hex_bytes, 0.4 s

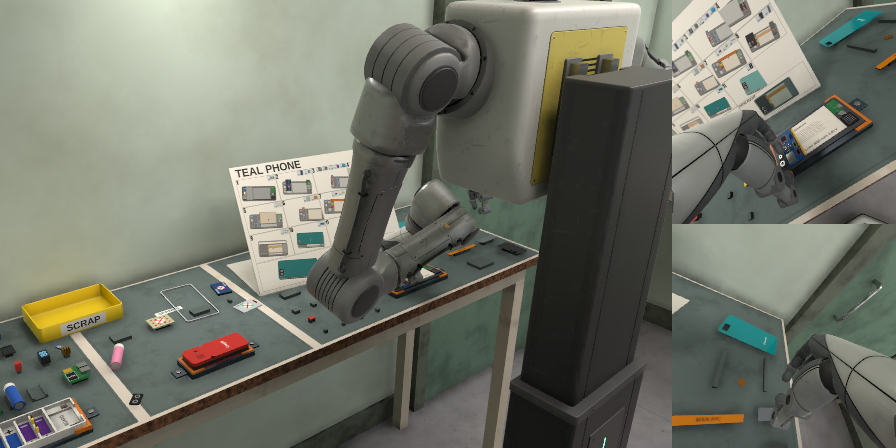R 394 599 1627, 0 100 0, -22 0 97, 9, tips 17 32 122, 18 69 124, 7 47 80, -11 44 71. L 170 657 1322, 7 99 -8, 63 -10 -77, 16, tips 16 -30 123, 16 -78 127, 7 -47 80, -11 -43 71. Base. Camera 697, 1 37 93, 100 -2 0

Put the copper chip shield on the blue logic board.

8047FE7FE800800800E7F8008008008008008008008008008008008007BA76C7649107F87FFDF98008008008088167F3800800800800800800800800800
